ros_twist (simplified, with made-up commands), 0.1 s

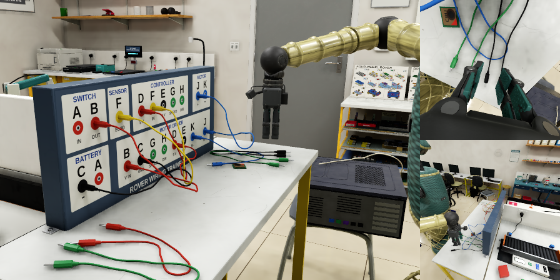R 593 -321 936, 0 0 -100, 27 -96 0, 38. Camera 224 888 1233, 42 -87 -25, -90 -44 1

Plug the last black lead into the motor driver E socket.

twist: {linear: {x: 0.001, y: -0.005, z: -0.113}, angular: {x: 0.00, y: 0.00, z: 0.00}}
gripper: {position: 0.038}
